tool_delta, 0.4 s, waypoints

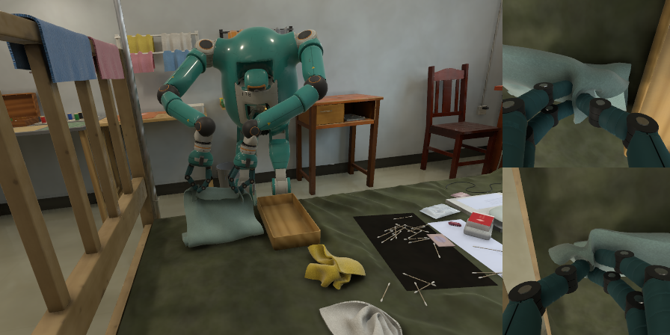R -233 402 993, -25 97 -4, 95 25 19, 0, tips 0 -5 143, 12 16 144, -12 8 148. L -69 427 1010, -25 97 -4, 95 25 21, 1, tips 0 -2 140, 12 -21 146, -12 -18 146. Base. Camera 597, -2 32 95, 100 6 0

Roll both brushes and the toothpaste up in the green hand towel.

R546508527505509500499t500524485i500485494m500470484 L541509524505509501499t500482489i500521492m500524489
